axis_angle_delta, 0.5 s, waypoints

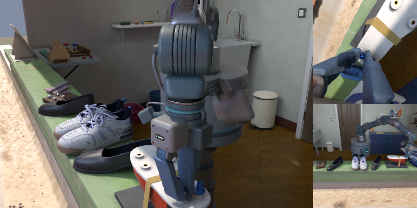R 660 342 146, -2 -1 -100, -99 10 2, 13. Base. Camera 1060 598 470, -74 -59 -33, -62 79 -1

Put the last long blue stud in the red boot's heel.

position: 0.5 0.7 -0.4; rotation: -0.01 -0.02 -1.00 67.6; gripper: 0.8
base: 0.0 0.0 0.0
